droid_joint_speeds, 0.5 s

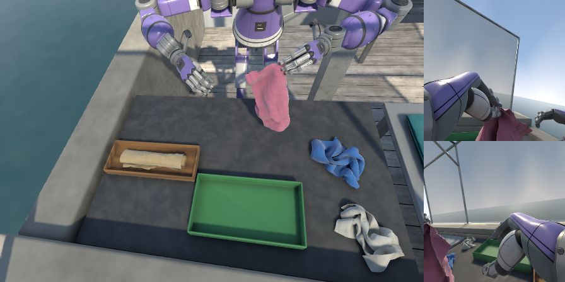R joints 99 83 -72 117 116 -15 15, 530 -205 1077, 24 76 -60, 91 4 41, 58, tips 15 10 125, 21 84 125, 4 84 125, -13 84 122. L joints 103 64 -77 128 165 18 -40, 519 40 1141, 31 -88 -36, -76 0 -65, 0, tips 14 -39 125, 23 -50 126, 5 -50 126, -13 -47 121. Torso joints 397. Base. Camera 1119 -97 1647, -52 -13 -85, -7 99 -11

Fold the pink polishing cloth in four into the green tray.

[-0.09, 0.11, 0.03, 0.12, 0.22, 0.13, -0.18, 0.38, 0.000, 0.000, 0.000, 0.000, 0.000, 0.000, 0.000, 0.000, 0.000, 0.000, 0.000, 0.000, 0.00, 0.00, 0.00, 0.00, 0.00, 0.00, 0.00, 1.00, 0.000, 0.000, 0.000, 0.000, 0.000, 0.000, 0.000, 0.000, 0.000, 0.000, 0.000, 0.000, 0.000, 0.000, 0.000, 0.000]
